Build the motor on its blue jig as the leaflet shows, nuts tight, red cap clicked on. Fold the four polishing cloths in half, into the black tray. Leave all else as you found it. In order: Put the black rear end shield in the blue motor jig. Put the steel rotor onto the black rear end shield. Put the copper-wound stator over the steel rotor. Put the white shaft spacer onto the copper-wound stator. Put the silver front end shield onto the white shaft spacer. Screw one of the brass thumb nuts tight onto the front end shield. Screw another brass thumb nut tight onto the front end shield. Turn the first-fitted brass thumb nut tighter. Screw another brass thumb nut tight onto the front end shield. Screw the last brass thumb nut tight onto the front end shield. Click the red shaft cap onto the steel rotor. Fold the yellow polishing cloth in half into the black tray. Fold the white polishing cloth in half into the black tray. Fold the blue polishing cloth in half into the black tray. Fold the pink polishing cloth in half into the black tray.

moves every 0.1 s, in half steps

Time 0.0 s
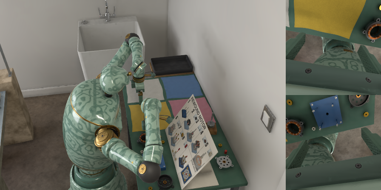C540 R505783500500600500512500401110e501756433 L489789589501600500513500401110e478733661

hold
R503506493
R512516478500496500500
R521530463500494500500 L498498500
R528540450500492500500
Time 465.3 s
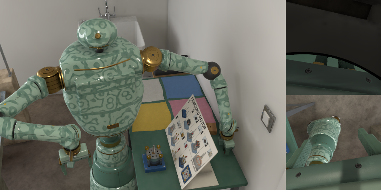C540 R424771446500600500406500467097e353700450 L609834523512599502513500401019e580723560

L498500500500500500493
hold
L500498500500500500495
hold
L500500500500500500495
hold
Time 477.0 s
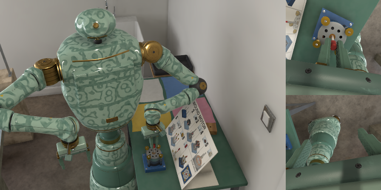C540 R424761446500600500406500467097e353691451 L508802505505599488406500465013e565742553

L500510502
L500508502
L500506502
L502504502
hold
hold
L500504502
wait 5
L500502502
hold
hold
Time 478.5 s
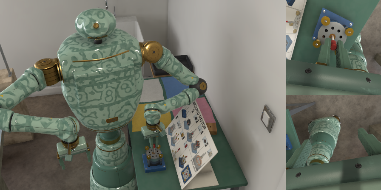C540 R424761446500600500406500467097e353691451 L508802505505599488406500465013e565742553

L500500502
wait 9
L500498500
hold
hold
L500496500
hold
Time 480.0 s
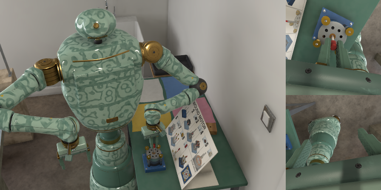C540 R424761446500600500406500467097e353691451 L508802505504599489406500465013e565742553

hold
hold
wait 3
L500500502500500500517
hold
hold
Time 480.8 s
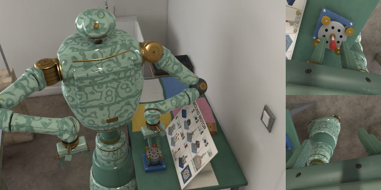C540 R424761446500600500406500467097e353691451 L508802505505599489406500465030e565742553

hold
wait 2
L500484498500500500507
L503470496500500500514
L503464494
L501464494500500500506
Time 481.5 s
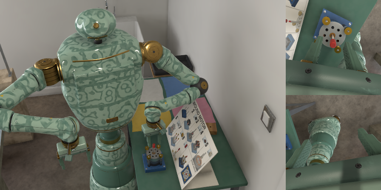C540 R424761446500600500406500467097e353691451 L509797504504599488406500465044e566740551

L502464490
L502468490
L501480494
L498494498
hold
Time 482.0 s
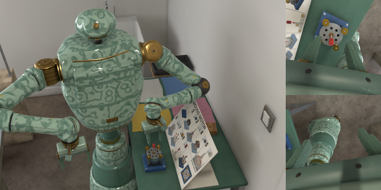C540 R424761446500600500406500467097e353691451 L509790502504599488406500465050e567738548

hold
hold
B497500505
B493500513
B488499523
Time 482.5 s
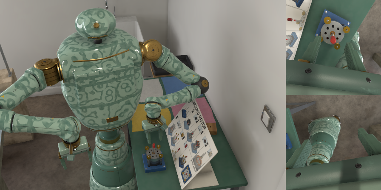C540 R426761447500600500407500464097e354691451 L509790505505599489407500463050e566738552

B482498532
B477498541
B473498549
B469497556
B466496563
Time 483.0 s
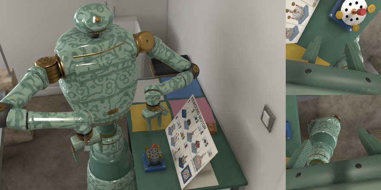C540 R438761458500600500414500449097e365691449 L510790530507599490415500447050e558738583

B463495568
B459495574
B457495578
B457495580
B456494582
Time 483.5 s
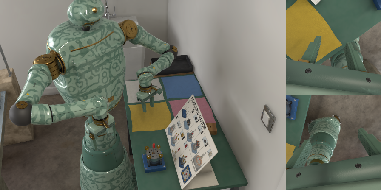C540 R452761479500600500432500426097e385691450 L501790569509599492434500425050e533738632

B455494582
B456494580
B456494580
B458495576
B461496572
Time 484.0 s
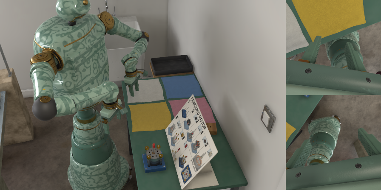C540 R459761505500600500457500410097e404691457 L480790604511599495458500409050e492738675

B464496566
B466496561
B470497554
B475498546
B480498537
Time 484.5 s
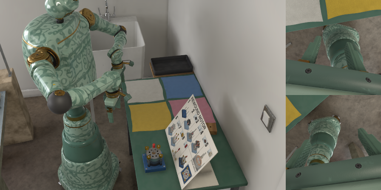C540 R460761523501600500476500403097e416691466 L460790625512599497478500403050e455738697

B484498529
B489499520
B494500510
hold
hold
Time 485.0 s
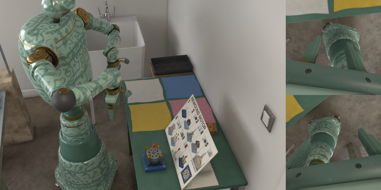C540 R460761527500600500481500402097e419691469 L454790629512599498483500402050e444738702

hold
hold
hold
hold
hold
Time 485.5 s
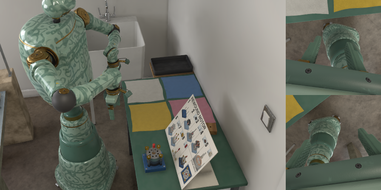C540 R460761527500600500481500402097e419691469 L454790629512599498483500402050e444738702

R502500502500500500497 L502498498
R503496515500498500500 L514488499500498500500
R508492532500496500496 L531476496500496502500
R514490547500494500500 L550466493499494504500
R518488558500492500496 L563458491501492504500
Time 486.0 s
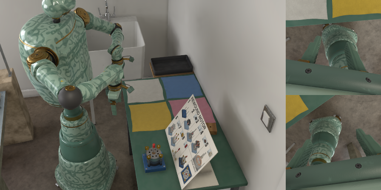C540 R462759535500600500484500401086e425690472 L462785627510599498486500401050e448736701

R520486565500490500500 L569454490501490504500
R520486565500490500496 L569452490499490504503
R518486566500492500500 L569452490500490502500
R518486566500492500496 L569452490502492502500
R520486565500492500500 L567454490501492504500
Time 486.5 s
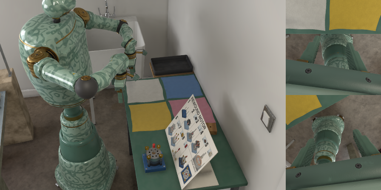C540 R468756553500600499492499400078e439688486 L481772625507600500495500400053e459727695

R520486565502492498496 L569452488499490504500e533474474
R519486564502492498500 L569452488500490502500e532474471
R519486564500490500496 L567452490502492502500e532470469
R519486564500490500500 L567454488502492502500e531468467
R518486566500492500496 L566456484500492502500e529472465
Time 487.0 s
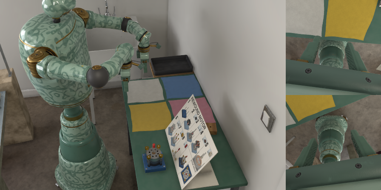C540 R474752570500600500501500400066e449687501 L500759622503600500503500400053e468719687

R520486567500492500500 L566460474500492502500e531474453
R520486565500490498496 L566466463500492502500e531478443
R519486564502492498500 L565470457500492502500
R519486564502492500496 L564472453500494500503
R519486564500492500500 L564472451500494500500
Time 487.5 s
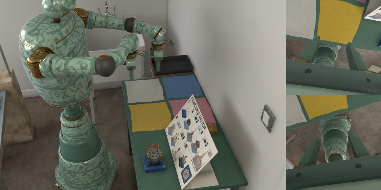C540 R479749586499600500508500400058e454685519 L516751612500600500509500400056e476712671

R519488563500492498496 L562474453500494500500
R515490552500492498500 L547478464
R510492534 L531486475500498498500
R503496517 L517492487
R499498506 L505496495
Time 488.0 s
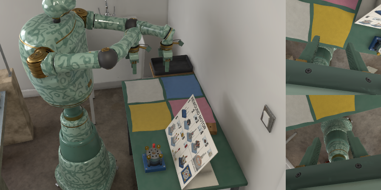C540 R482747598500600499513499401054e456683531 L527746604500600500513500401056e479707656

hold
hold
hold
R500504500 L500504500
R500512500e500508498 L500512500e502508502
R498520500e502512498 L500522500e505514505
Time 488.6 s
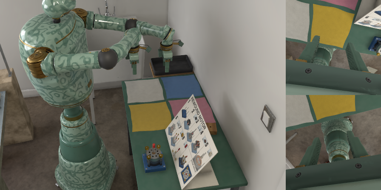C540 R482748598500600500513500401054e456684531 L527748604500600500513500401056e479707656

R498528500e502518498 L500528500e507520507
R500534498e504524499 L498536500e507526507
R500542500e504532499 L498542500500498502500e507532507
R500550500e506536499 L500548500e507538507
R500554500e506542499 L500556502500500500500e506542509
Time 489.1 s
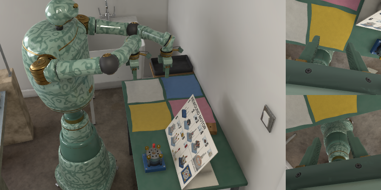C540 R482759598500600500513500401054e457692531 L527759604499600500513500401056e481715658

R500544500500498502500e506536499 L500544500e506536509
R498540500e506534499 L498540500e507534507
R498538500e507534497 L498538500e507534505
R498536500e507532497 L498536500e507534505
R498534500e507532497 L500534500e509532506
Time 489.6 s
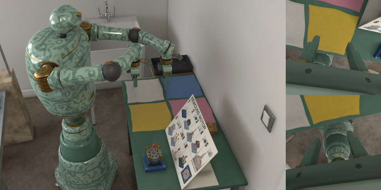C540 R482770598500600500514500401054e459701531 L527770604500600500513500401056e483725660

R500538500e509536498 L500540500e509536508
R500540500e509538498 L500540500e509536508
R500542500e509538498 L498542500e509538506
R498536500e509534498 L498536500e509534506
R498536500e509534496 L498536502e509532506
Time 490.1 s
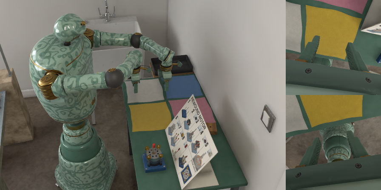C540 R482781598499600500514500401054e461711530 L527781604500600500513500401056e485735662

R500534500e509532498 L500532502500500502500e509530506
R500538500e509534498 L500538500e509534506
R498536500e511534498 L500538500e511534506
R498538500e511536496 L498538500e511534508
R498538500e511538496 L498538500e511534508
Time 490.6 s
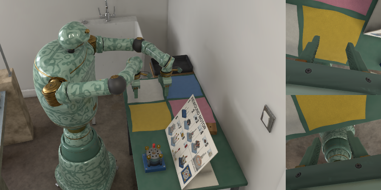C540 R483791598500600500514500401054e464721530 L527792604499600500513500401056e488744664

R498540500e511538496 L498540500e511536508
R500540500e513536498 L498540500e511536508
R500540500e513536498 L500538500e513534508
R498542500e513540496 L500542502e513536508
R498538500e513538496 L498540502e513534508
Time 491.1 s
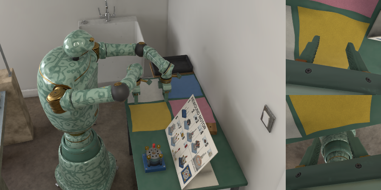C540 R482803598499600500514500401054e467731529 L527803604499600500513500401056e491754666

R500536500e513536496 L498536500e513532506
R498540500e513536498 L498538500e513534506
R498540500e514536499 L500538500e513532506
R500536500e514536499 L500538500e513530506
R498536502e514534499 L498536500e513530506
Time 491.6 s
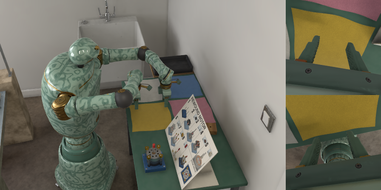C540 R483813598499600500514500401054e471741528 L527813604499600500513500401056e494762668

R498536500e514532499 L496534501e513528508
R498530500e513530498 L498528502e515524509
R498522500e513524498 L500522502e513518506
R498514502 L498512500e510506502
L498502500500500498500e504496501
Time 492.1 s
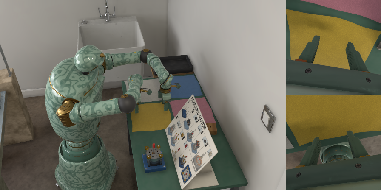C540 R483820598500600500514500401054e474748528 L527820604499600500513500401056e498767670

Le500496500
R498500500
hold
hold
R500510498500502498500 L498510500
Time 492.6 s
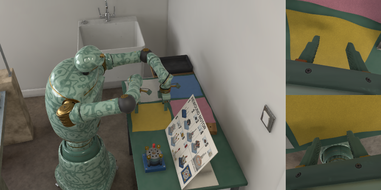C540 R482820598500600500514500401054e474748528 L527820604500600500513500401056e498767670

R500520498 L498520498
R501532496 L501532496
R503540494 L503540496
R503544494 L503542496
R503542496 L503542496
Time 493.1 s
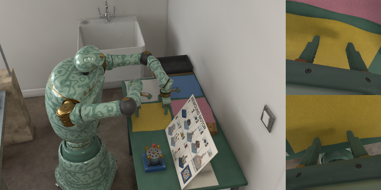C540 R483829597500600500513500401054e475753528 L528829603500600500513500401056e498772669

R503532496 L503532496
R503522496 L500522498
R500510498 L498510500
hold
hold
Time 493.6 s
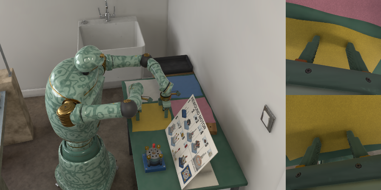C540 R484834596500600500513500401054e476756528 L528834603500600500513500401056e498775668

L500500500
hold
R498502500 L500502500
R498504500 L498504500
R498504500 L498504500
R500504500 L498504500
R500504500 L500506500
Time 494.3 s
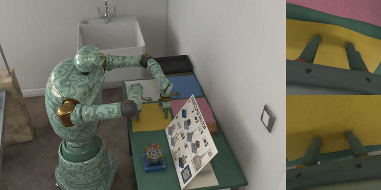C540 R484835596500600500513500401054e476757528 L528835603500600500513500401056e498776668

R500504500 L500506500
R498504500 L500506502500500500497
R500504500 L500506500500500502496
R500504500
R500506500 L498506500
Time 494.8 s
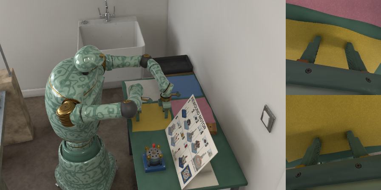C540 R484836596501600500513500401054e476757528 L528836603500600500513500401052e498776668

hold
R500504500
L498506500500500500503
hold
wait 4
R500504500500500500493 L500506500500500502493
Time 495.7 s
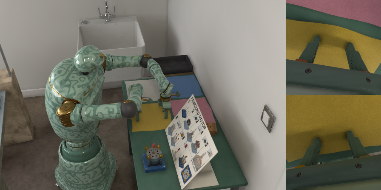C540 R484836596500600500513500401054e476757528 L528836602500600500513500401055e498776668

hold
hold
hold
R500504500500500500493 L498504502500500500493
hold
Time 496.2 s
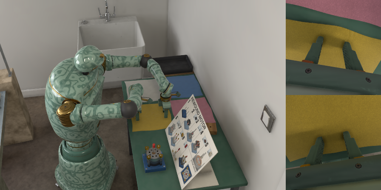C540 R484836596500600500513500401042e476757528 L528836603500600500513500401042e498776668

L500506500
hold
R500504500500500500494 L498506500500498502494
hold
L498506502500500500500
hold
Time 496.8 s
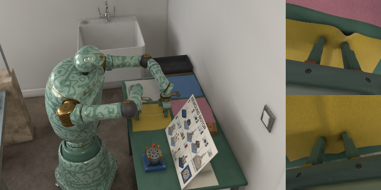C540 R484836596501600500513500401036e476757528 L528836603500600500513500401036e498776668

R500504500500500500493 L500504500500500502493
L500506500
hold
hold
R500504500500500500494 L498506500500500500494
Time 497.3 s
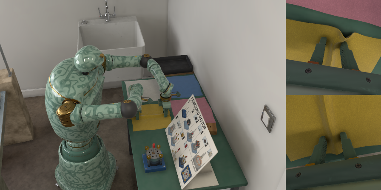C540 R484836596501600500513500401024e476757528 L528836603500600500513500401024e498776668

hold
hold
hold
R500504498500502500493 L500504502500500500493
hold
L500506500
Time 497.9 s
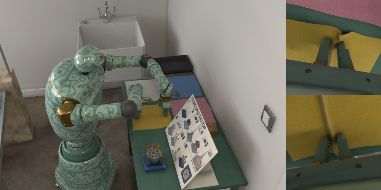C540 R484836596501600500512500401017e476757528 L528836603500600500513500401018e498776668

hold
R500506500500500500494 L500506500500498502494
hold
R500504500
hold
R500504500500500500496 L498506500500500500495
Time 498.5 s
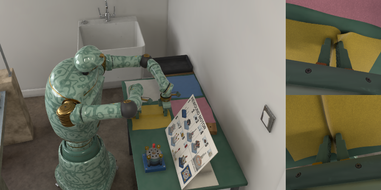C540 R484836596501600500513500401012e476757528 L528836603500600500513500401013e498776668

hold
hold
L500504502
R500504498500500500495 L500506502500500502495
hold
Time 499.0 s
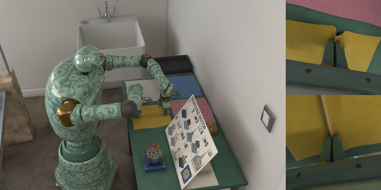C540 R484836596501600500513500401002e476757528 L528836603500600500513500401002e498776668

L500506500500500500500
hold
hold
R500506500
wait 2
R498494500 L500494500
R498480500 L500480500
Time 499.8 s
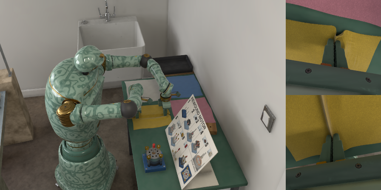C540 R484836596501600500513500401002e476757528 L528835602500600500513500401002e498776668

R500464500 L500464502
R498454500 L498452502
R498450500 L498448500
R498450498 L500450500
R498450498 L500452500
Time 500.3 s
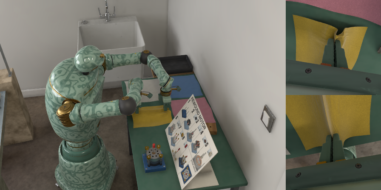C540 R484824596501600500513500401002e474749527 L528824603500600500513500401002e498769668

R498450500 L500450502
R498450502500498502500 L500450500
R500450500 L500450500
R500450500 L500450500
R498450500 L500450500
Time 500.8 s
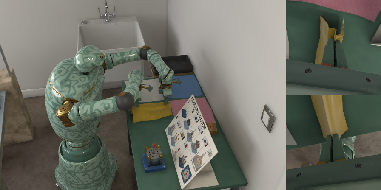C540 R484810596500600500513500401002e472742526 L528810603500600500513500401002e498760668

R498450500 L500450500
R498450500 L500450502
R500450500 L500450502
R498452500 L500452500
R498462500 L500462500
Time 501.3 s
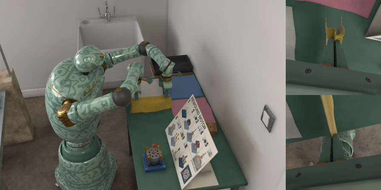C540 R484797596500600500513500401002e469734525 L528797603500600500513500401002e497751667

R498474500 L500474500
R498486500 L500486500
hold
hold
hold
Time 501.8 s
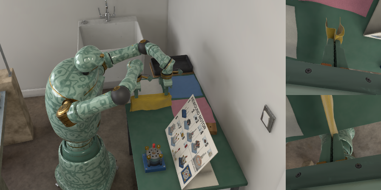C540 R484793596500600500513500401002e468732525 L528793603500600500513500401002e496749667

hold
hold
hold
hold
hold
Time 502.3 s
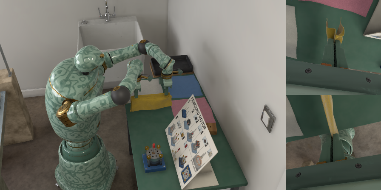C540 R484793596500600500513500401002e468732525 L528793603500600500513500401002e496749667

hold
hold
hold
hold
hold
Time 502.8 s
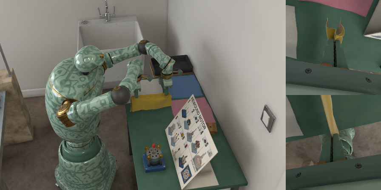C540 R484793596500600500513500401002e468732525 L528793603500600500513500401002e496749667

hold
hold
hold
hold
hold
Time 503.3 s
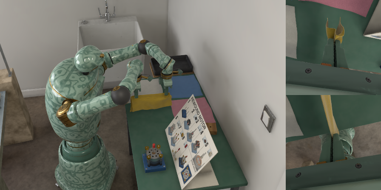C540 R484793596500600500513500401002e468732525 L528793603500600500513500401002e496749667

B500504500
B499512499
R499500504 B497522497
B496531496
B496539496
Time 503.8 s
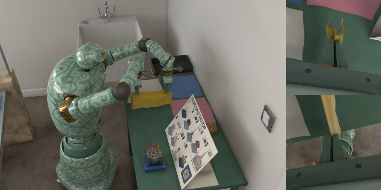C540 R484793606500600500513500401002e468732533 L529793612500600500512500401002e497749674

B495545496
L500500502 B494550495
B494554494
B494555494
B494554494
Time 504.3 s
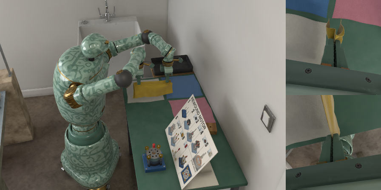C540 R487794632500600500511500401002e469732559 L532793638500600500510500401002e501749699

B494551495
B495547495
B496541496
B496534496
B497526497
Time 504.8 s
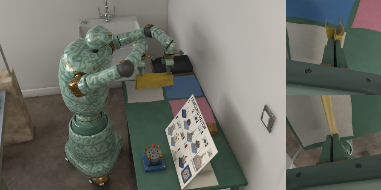C540 R490794653500600500509500400002e471732581 L535794657499600500509500400002e505749721

B498516498
hold
hold
B500501500
B500503500
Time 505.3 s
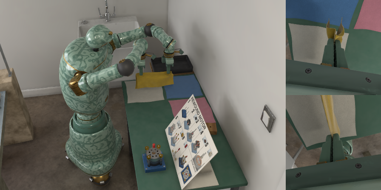C540 R490794655500600500509500400002e471732585 L535793659500600500508500400002e506749725

B500504500
B499504500
B499505499
B499506499
B500507499
